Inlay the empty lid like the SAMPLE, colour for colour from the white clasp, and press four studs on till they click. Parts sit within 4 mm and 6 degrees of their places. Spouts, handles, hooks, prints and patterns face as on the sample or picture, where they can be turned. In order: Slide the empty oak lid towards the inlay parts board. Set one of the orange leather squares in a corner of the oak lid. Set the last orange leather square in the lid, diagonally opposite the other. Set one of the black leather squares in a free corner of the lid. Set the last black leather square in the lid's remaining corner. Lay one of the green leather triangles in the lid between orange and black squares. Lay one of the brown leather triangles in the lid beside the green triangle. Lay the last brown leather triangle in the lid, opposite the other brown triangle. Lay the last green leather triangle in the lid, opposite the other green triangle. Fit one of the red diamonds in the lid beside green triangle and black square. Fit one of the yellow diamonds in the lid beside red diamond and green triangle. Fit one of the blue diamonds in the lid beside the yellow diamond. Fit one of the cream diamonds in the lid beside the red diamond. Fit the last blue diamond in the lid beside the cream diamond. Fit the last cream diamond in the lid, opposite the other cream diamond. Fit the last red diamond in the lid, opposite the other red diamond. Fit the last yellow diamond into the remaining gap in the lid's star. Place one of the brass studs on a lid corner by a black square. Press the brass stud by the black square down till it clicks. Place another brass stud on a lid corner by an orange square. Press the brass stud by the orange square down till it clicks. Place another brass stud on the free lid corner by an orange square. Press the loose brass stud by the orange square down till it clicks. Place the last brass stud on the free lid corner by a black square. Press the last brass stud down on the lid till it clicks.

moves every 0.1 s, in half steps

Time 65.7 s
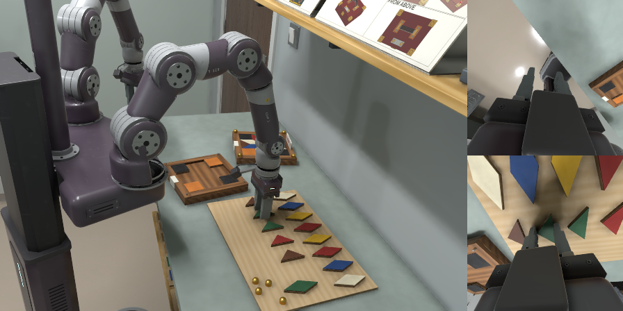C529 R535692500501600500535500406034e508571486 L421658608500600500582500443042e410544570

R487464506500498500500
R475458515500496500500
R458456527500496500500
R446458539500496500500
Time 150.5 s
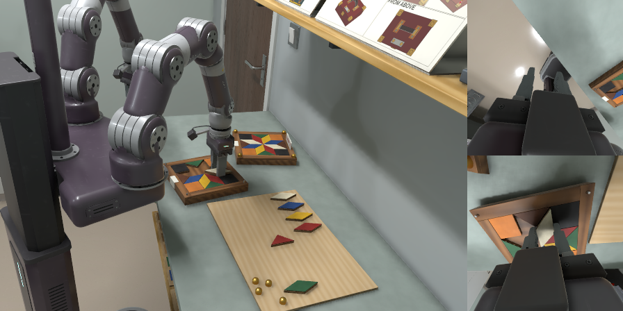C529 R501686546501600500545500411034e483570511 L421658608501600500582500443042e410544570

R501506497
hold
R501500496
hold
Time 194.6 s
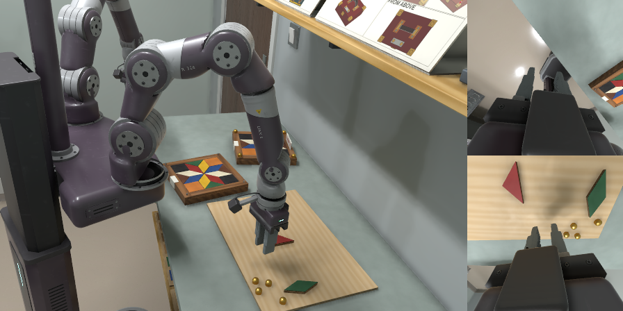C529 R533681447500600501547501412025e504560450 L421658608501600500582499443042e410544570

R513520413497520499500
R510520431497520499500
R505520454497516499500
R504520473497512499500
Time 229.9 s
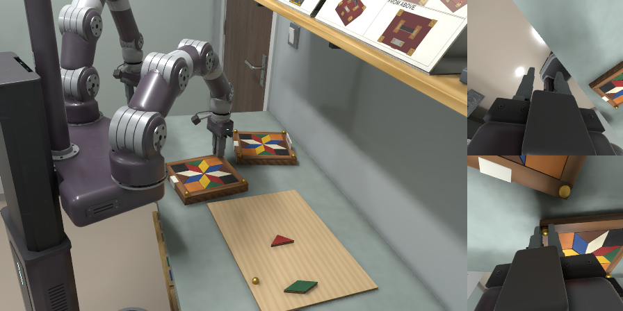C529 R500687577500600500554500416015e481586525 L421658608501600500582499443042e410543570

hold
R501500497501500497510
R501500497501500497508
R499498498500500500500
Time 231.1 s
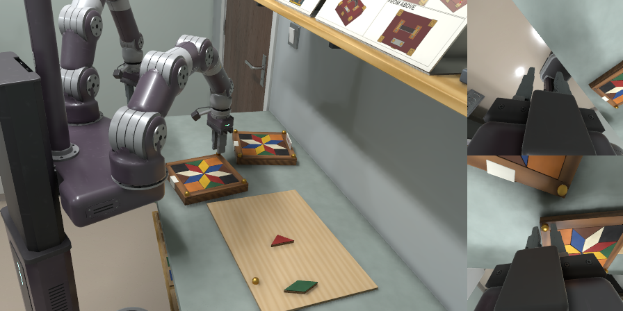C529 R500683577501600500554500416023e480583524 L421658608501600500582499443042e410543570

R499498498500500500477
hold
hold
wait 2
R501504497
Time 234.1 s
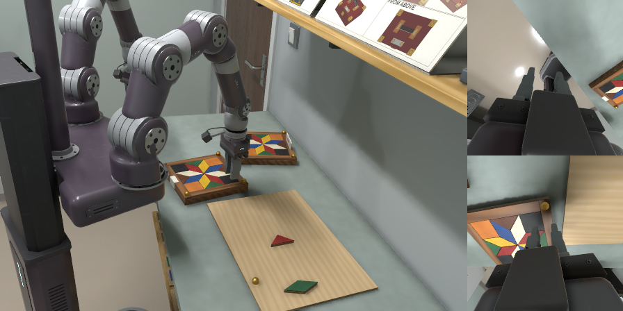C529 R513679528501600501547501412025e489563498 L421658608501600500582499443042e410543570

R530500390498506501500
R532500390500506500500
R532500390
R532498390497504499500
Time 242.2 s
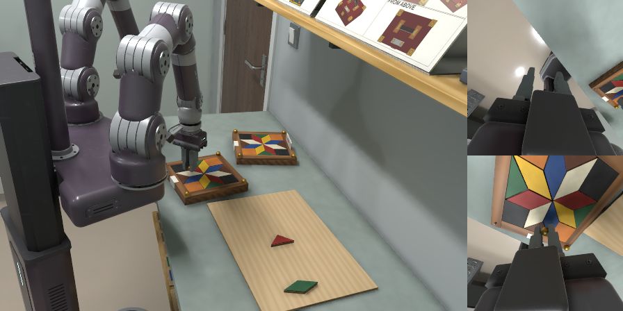C529 R476679539502600500589498455015e469560505 L421658609500600500582500443042e410543570

R412498570501480504500
R417500566501480502500
R430506555501480502500
R445512544501482502500
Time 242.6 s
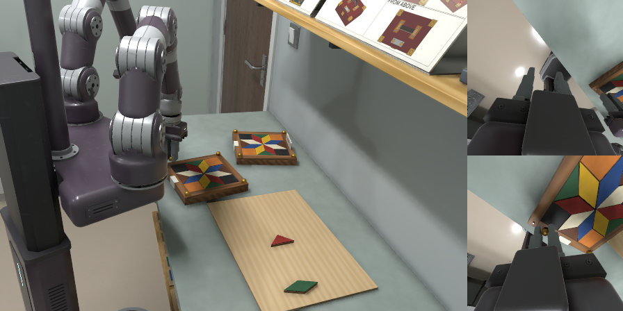C529 R460680552501600500595499468015e459564512 L421658609501600500582500443042e410543570

R463516527503484501500
R480518515503486501500
R491516505
R498510501
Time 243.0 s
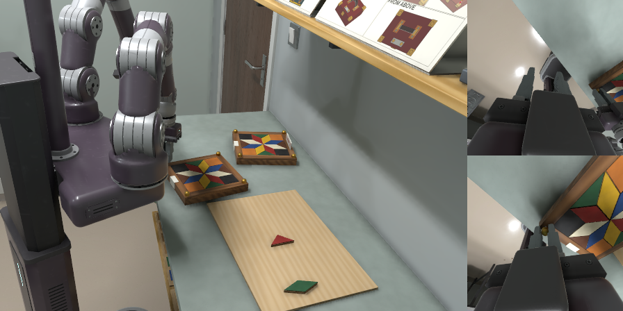C529 R456684556501600501597500475015e456568515 L421658608501600500582500443042e410543570

R499504498
hold
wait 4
R501498496
hold
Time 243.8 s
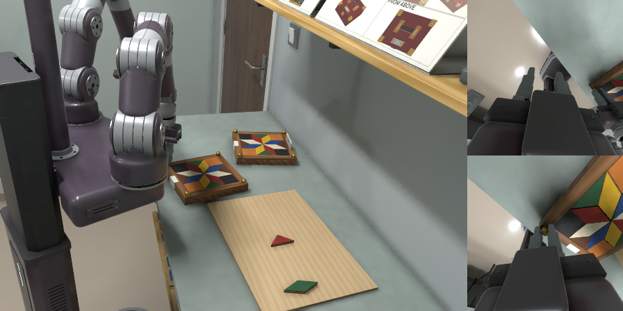C529 R457684556500600501597500475015e456569516 L421658608501600500582499443042e410543570

hold
hold
R499500498
R499502498
R499504498
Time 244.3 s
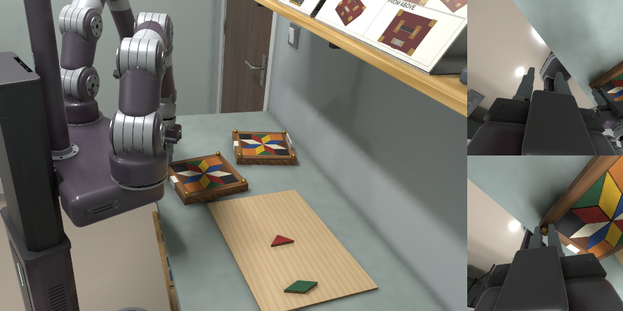C529 R457684556500600501597500475015e456569516 L421658608501600500582499443042e410543570

R501506497
R501508497
R499508498
R499508498
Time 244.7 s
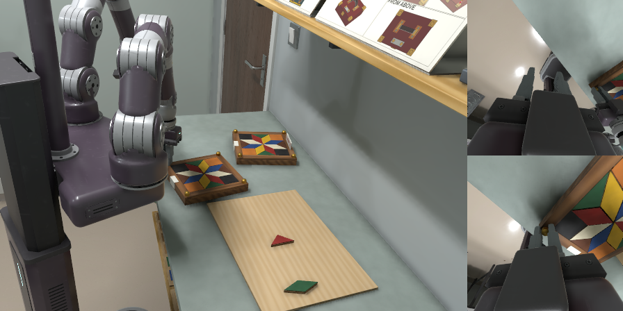C529 R457686556500600501597500475015e456570517 L421658608501600500582500443042e410543570

hold
hold
R501500497500500500510
R501500497500500500508
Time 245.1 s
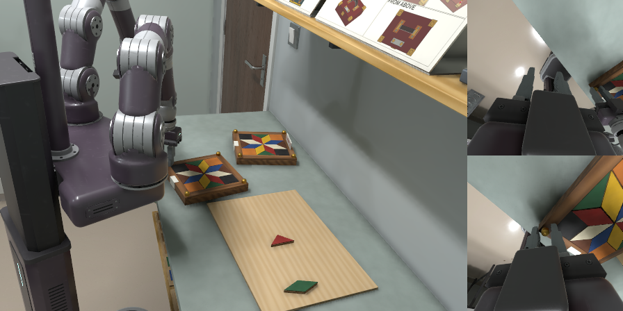C529 R457687556500600501597500475025e456571517 L421658608501600500582499443042e410543570

R499496498
R499488498
R499480496
R499480496
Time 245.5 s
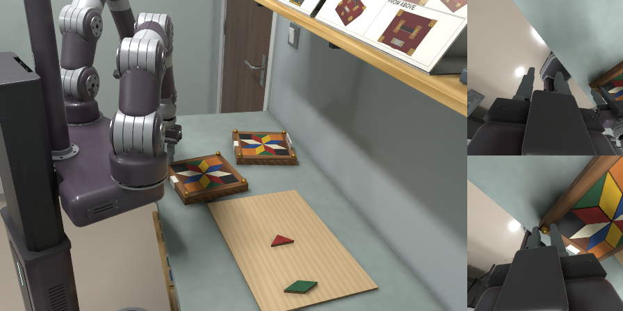C529 R457684556500600501597500475023e456569516 L421658608501600500582499443042e410543570

R499484496
R501490497
hold
hold
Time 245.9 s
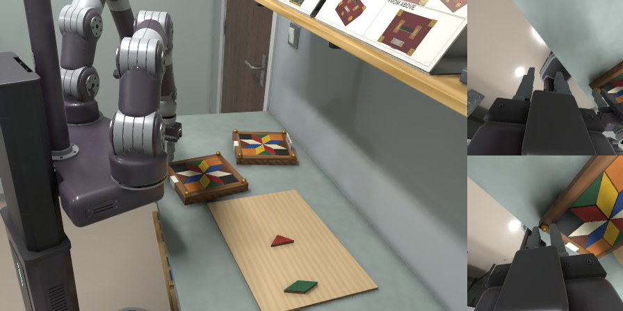C529 R457683556500600501597500475023e456568515 L421658608501600500582499443042e410543570

R499498496500500500477
hold
hold
hold
R499500498
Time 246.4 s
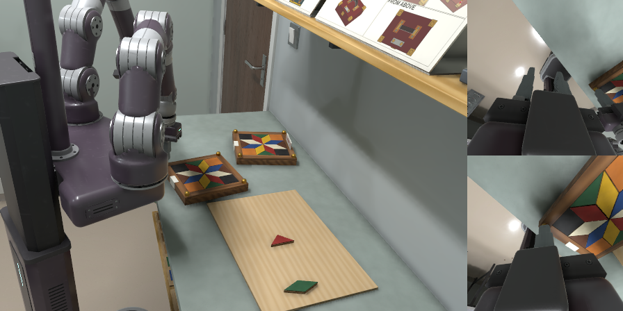C529 R457683555500600501597500475000e456568515 L421658608501600500582499443042e410543570

R499504498
R499508498
R499510498
R499510498
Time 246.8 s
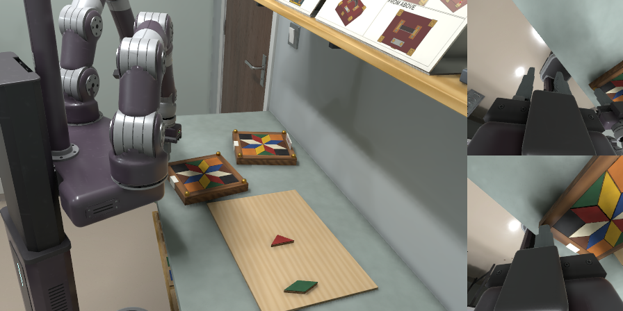C529 R457684556500600501597500475000e456569516 L421658608501600500582500443042e410543570

R501518497
R501524496
R501524497
hold
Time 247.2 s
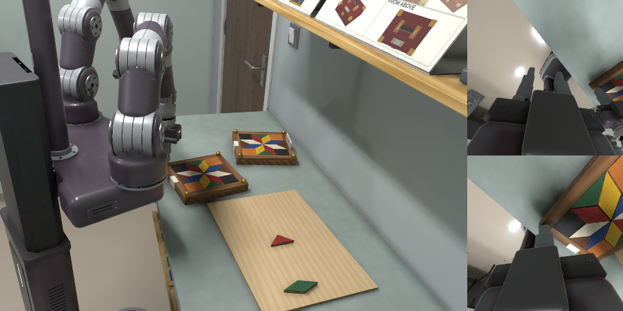C529 R457684556501600501597500475000e456569516 L421658608501600500582500443042e410543571

hold
R501510497
R501498497
R501484497
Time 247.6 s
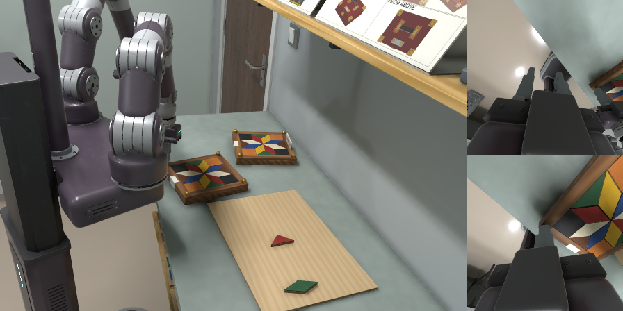C529 R457684556500600500597500475000e456569516 L421659608501600500582499443042e410543570

R501468496
R500454487
R500444481500500500540
R501428477500500500540
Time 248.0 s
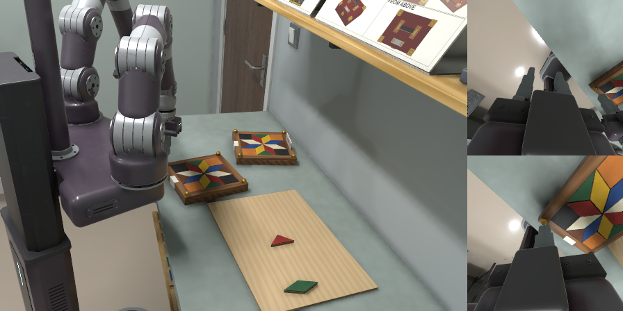C529 R457676554500600501597500475012e456563511 L421658608501600500582500443042e410543570

R502418474500500500540
R501432478500500500540
R501458483498500501540
R499480492498500501515
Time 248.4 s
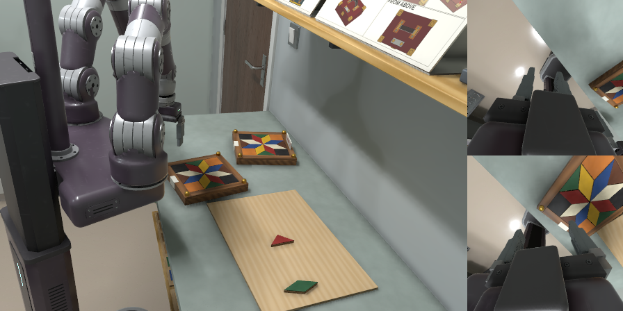C529 R457663550500600501597500475092e456554502 L421658608501600500582499443042e410543570

hold
hold
R501500496
hold
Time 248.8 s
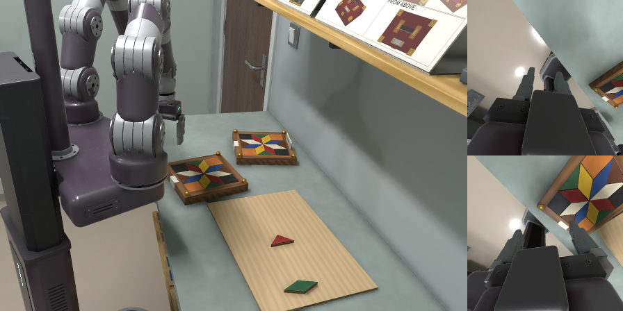C529 R457662550500600501597500475094e456553502 L421658609501600500582499443042e410543570

hold
hold
hold
hold
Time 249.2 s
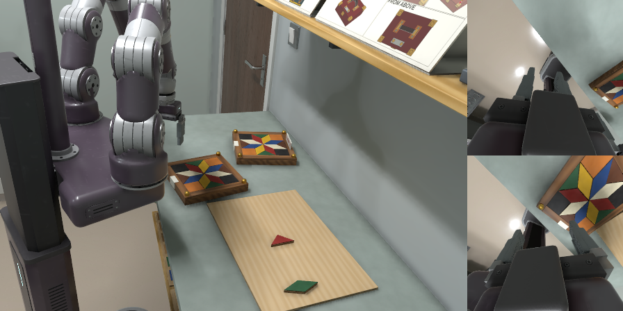C529 R457662550500600501597500475094e456553502 L421658608501600500582499443042e410543570

hold
hold
hold
hold
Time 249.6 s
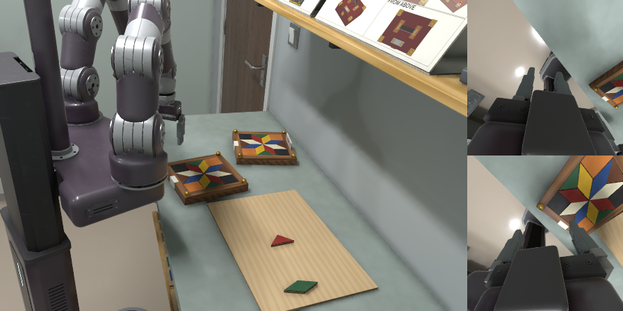C529 R457662550500600501597500475094e456553502 L421658608501600500582499443042e410543570

done
